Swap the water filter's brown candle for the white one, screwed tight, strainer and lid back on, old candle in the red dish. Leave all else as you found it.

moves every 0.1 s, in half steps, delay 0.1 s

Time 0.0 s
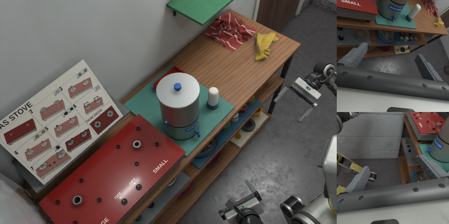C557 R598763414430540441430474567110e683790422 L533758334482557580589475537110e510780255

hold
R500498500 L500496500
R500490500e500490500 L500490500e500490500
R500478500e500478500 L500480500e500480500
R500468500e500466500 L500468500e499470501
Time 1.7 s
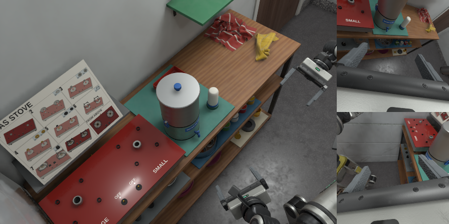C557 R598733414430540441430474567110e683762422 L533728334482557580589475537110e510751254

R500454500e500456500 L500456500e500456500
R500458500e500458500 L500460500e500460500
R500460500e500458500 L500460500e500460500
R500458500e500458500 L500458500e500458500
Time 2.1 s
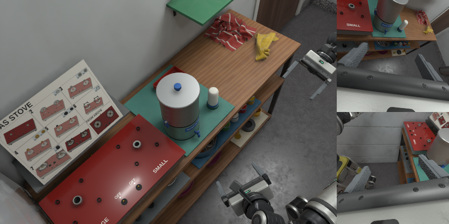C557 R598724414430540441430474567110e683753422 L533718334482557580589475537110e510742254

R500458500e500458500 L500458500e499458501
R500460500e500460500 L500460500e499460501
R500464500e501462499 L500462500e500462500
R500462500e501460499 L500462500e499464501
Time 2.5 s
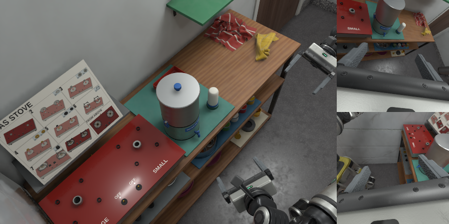C557 R598715414430540441430474567110e683744422 L533710334482557580589475537110e510733254

R500466500e504462499 L500466500e497470506
R500476500e504470499 L500476500e497478506
R500488500e501484499 L500486500e500488503
L500494500
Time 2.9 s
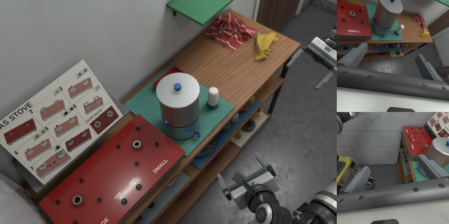C557 R598709414430540441430474567110e683737422 L533704334482557580589475537110e510726255

R500498500
hold
hold
hold
B502500500
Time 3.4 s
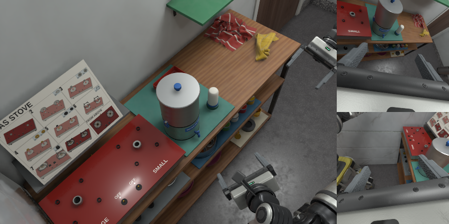C557 R598709414430540441430474567110e683736422 L533703334482557580589475537110e510726255

B510500498
B522500495
B535500493
B546500491
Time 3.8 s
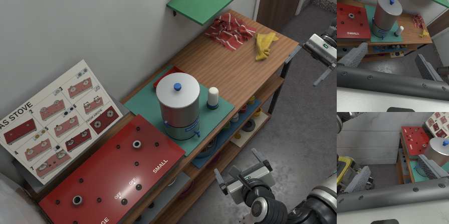C557 R596708418429540442431474567110e682736425 L530703340483556581590475536110e507726259

B555499489
B561499488
B565499487
B566499487
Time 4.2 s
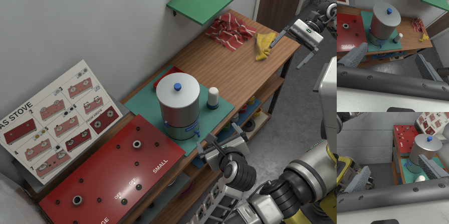C557 R587709440427540444433474569110e674736442 L518703364486557581591475533110e494726281

B565499487
B561500488
B555500488
B547499490
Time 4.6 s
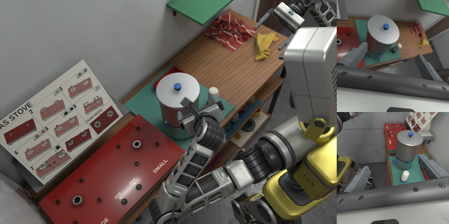C557 R577709465425540447435474572110e664736464 L506703391489557582592475530110e478726310

B537499492
B526500495
B513500498
B503500503
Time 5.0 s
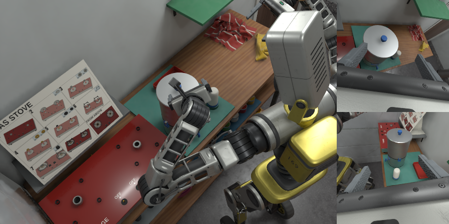C557 R572709478424540449437475573110e659736477 L499703406491557582593475528110e469726328

B499500511
B499500522
R497500500 B500500534
B500500545
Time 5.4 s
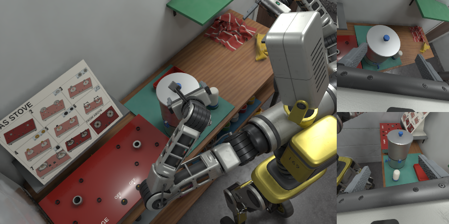C557 R568708477426540445434474570110e655736479 L498703401487557581591475532110e470726325

R499500499 L500500497 B500500555
B500500563
R497500500 B499500569
B499500574
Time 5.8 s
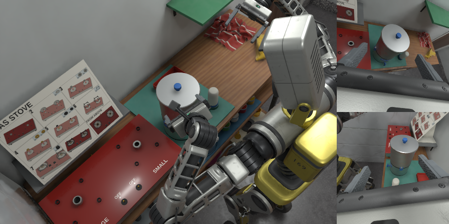C557 R550709471437540434423474558110e637736488 L495703385473557578585475547110e479726306

B499500578
L499500499 B500500580
B499500580
B499500579
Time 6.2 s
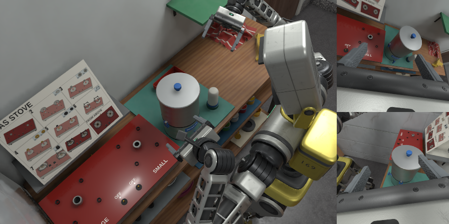C557 R529709458454540421411474539110e610736494 L494703361456557570572475565110e497726282

B499500576
B499500571
B499500564
L501500501 B500500556
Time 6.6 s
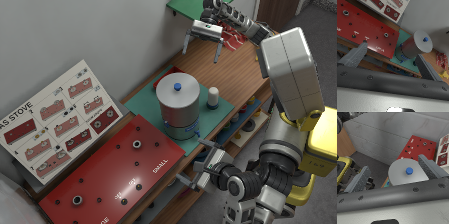C557 R511709442472540413405474518110e582736495 L499703340442557559556475579110e520726263

B500500547
B500500537
R501500501 B499500526
B500500514
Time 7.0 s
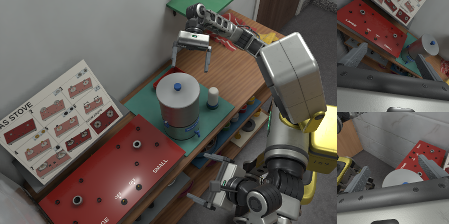C557 R503708430484540410404474506110e564736492 L504703328435557550545475586110e536726253

R503500503 L500500503
L497500503
hold
hold
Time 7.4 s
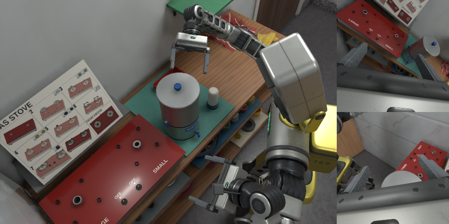C557 R502709430485540410403474505110e562736491 L504703327434557549544475587110e539726252

hold
hold
R501502507503506494500 L486502502503506506500
R502502511507512490500 L469506504505512512495
R504504519510520485500 L449510507509516519500
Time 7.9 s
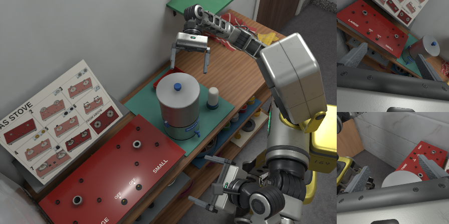C557 R503709430484541410403476506110e562736492 L504703327434555551545476586110e539728252

R505506523512524481500 L437510509512520525496
R506508527512528481500 L430510510513522529500
R505506528512530481500 L430510510513520532496
R505506528512532481500 L430512513511518533500
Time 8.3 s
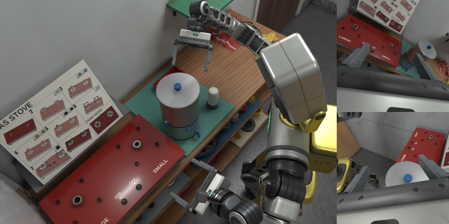C557 R504710435475551417403487521110e567732495 L491705329434540564561478576101e534746259

R505506528511534482500 L431514523509518533494
R506506530508534485500 L437518550504518531500
R506506530506534486500 L448522576500516527496
R506506530506536486500 L467524596494514517500
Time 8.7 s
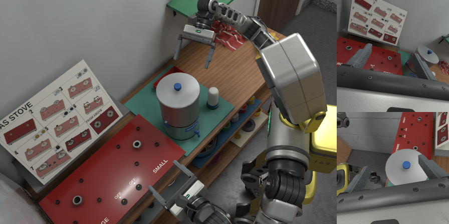C557 R505711441464561429410497543110e574727498 L477709334437520575575489566091e533761269

R506504530505536487500 L485524607487512509497
R506504530503536489500 L501522610483510502500e438466522
R506506530503536489500 L511520612482508498500e425468542
R509506530503536492500 L517520612480508494500
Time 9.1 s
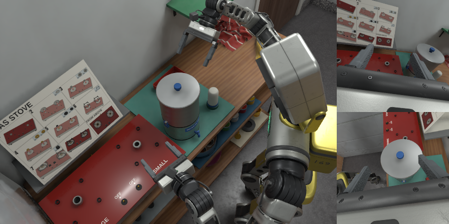C557 R506712447453567443425503566110e580724500 L472714356443521579581500559084e524758273

R509508530503538492500 L521522611481506491495
R510508532502538493500 L526520610479506489500
R510508532502538493500 L528520607478506488500
R510508532500538494500 L530520606478506485500
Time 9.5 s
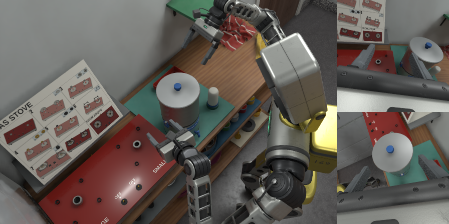C557 R508714453443571459446506584110e587722502 L476718380448536578584504554079e507752289

R510510532500538494500 L530520606479506486496
R513512532500538494500 L530518606479506486500
R514512533502538496500 L530518606479506486500
R514514533503538494500 L530518606479506486500
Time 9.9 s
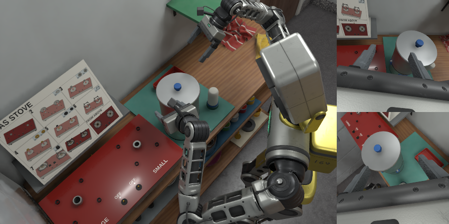C557 R510716460437574476472507596110e593720502 L482722403456552573587503549075e496744312

R517516533503538494500 L530518606479508486496
R519516532503538497500 L529518604479508486500e506464606
R520518533504538496500 L529516599481508488500e515468601
R520518533506536497500 L524512579485506490500
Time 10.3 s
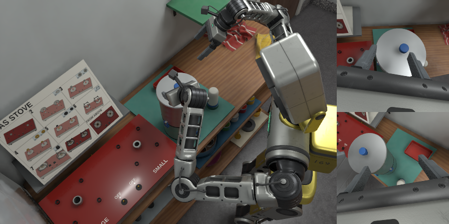C557 R513719467435576496500505600110e598719502 L488726426466567566590502545071e495736336

R520518533506536500500 L515508554490504493500
R520518533504538502500 L508504526496502496500
R519516532506536503500
R515512525506528503500
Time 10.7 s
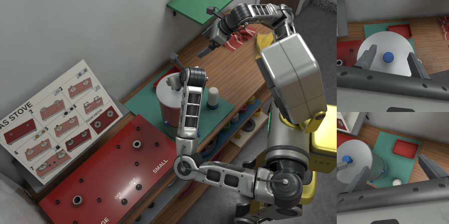C557 R518723475437576516527502596110e602719502 L491728438472575560591501541071e498731348

R511510517503520503500
R507506510501510501500
R503502503 L499500501
hold
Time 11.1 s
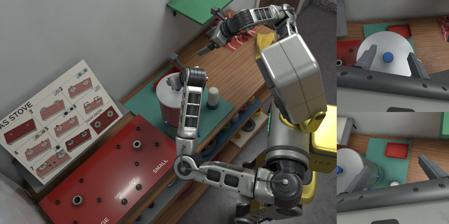C557 R520725479439574528542500591110e604719502 L491728438472575561591500541071e497731348

hold
L497512497500500500487
L494524497500500500479
L492540497
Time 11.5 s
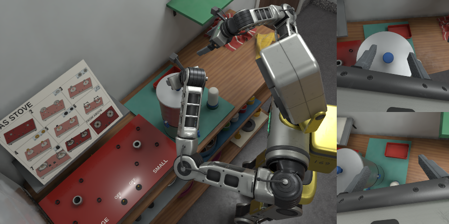C557 R520725479439574528542500591110e604719502 L491729438472574561591500541067e497732348

L496546498
L499540499
L499530499
L500516500
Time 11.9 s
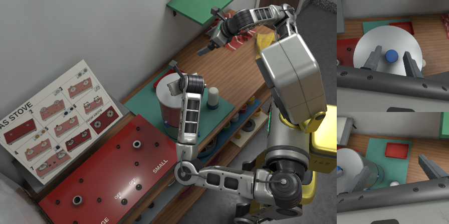C557 R520725479439574528542500591110e604719502 L490738438472574561591500541050e498737345

hold
hold
L500500500500500500460
L500500500500500500460
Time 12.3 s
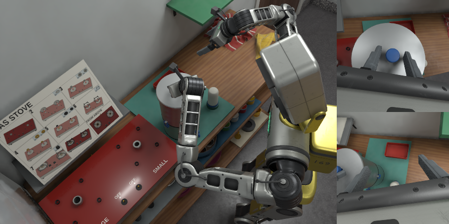C557 R520725479439574528542500591110e604719502 L490740438472574561591500542050e498738344

L500500500500500500460
L500500500500500500490
L500500500500500500490
L500500500500500500490
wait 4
L500478500
L496456496
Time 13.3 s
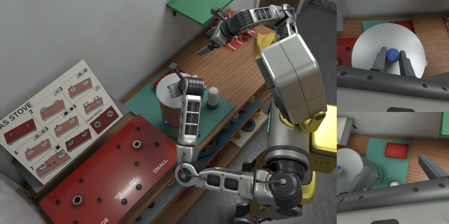C557 R520725479439574528542500591110e604719502 L490740438472574561591500542029e498738344

L480446472
L457454445
L439474423e484502441
R497500497500500500495 L433492413
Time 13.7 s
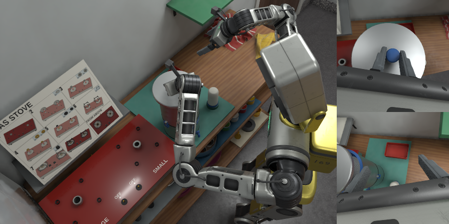C557 R520725479439574528542500591110e604719502 L486731432472574561591500542029e496733341

R488504484 L431500411
R476510465500498497489 L430500412
R460516445500496497500 L430502412
R446518430500494497488e393510493 L430502412
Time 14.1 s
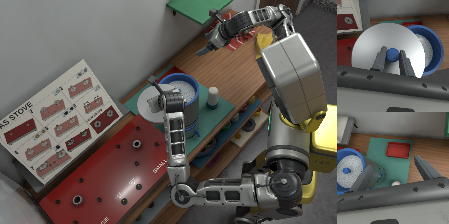C557 R518726475439575528541500591094e598720502 L471729413472574561591500541029e493736326

R441522421499494496500 L431500414
R439522417497494497489e393496476 L435500418e505506449
R439522417499494499500e403484472 L450502434
R441520419499494499489e409482467 L465500453
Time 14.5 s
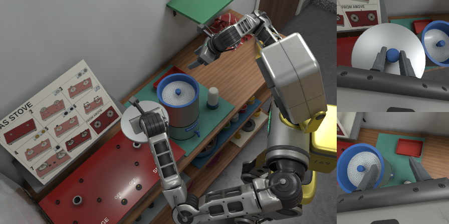C557 R506730459440576524538500593071e575721499 L457730395472574561591500541029e494737312

R442520420499494499500e412488458 L481498477
R443520424499494499495e428480460 Le500496494
R456516440499494499500e449480468
R470510459
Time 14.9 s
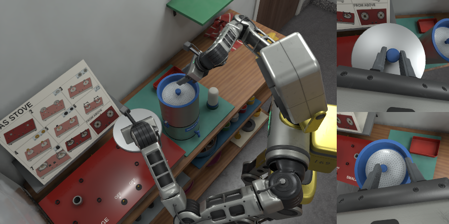C557 R493735442440577522534500594055e556717490 L452730389472574561591500541029e495737309

R487504480
hold
hold
hold
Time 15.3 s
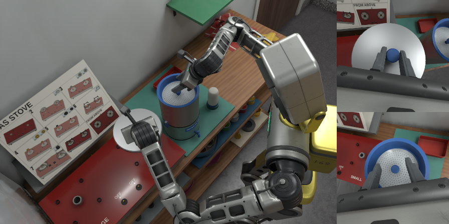C557 R489736436440578521532500595055e552716487 L452730389472574561591500542029e494737309

R500500500
hold
R500508500500498500494
R501520499
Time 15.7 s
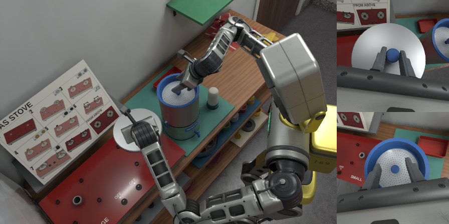C557 R489736436440578520532500595053e552716487 L452730389472574561591500542029e494737309

R501534499500500500496
R500546500
R500546500
R501538499
